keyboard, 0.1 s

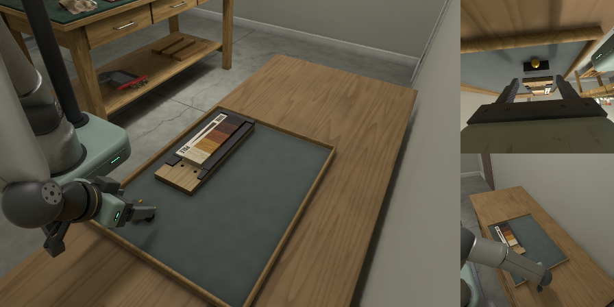R -190 518 436, 38 71 60, -85 0 53, 78. Camera 578, 2 65 76, 100 -3 0

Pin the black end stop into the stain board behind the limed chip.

> f5
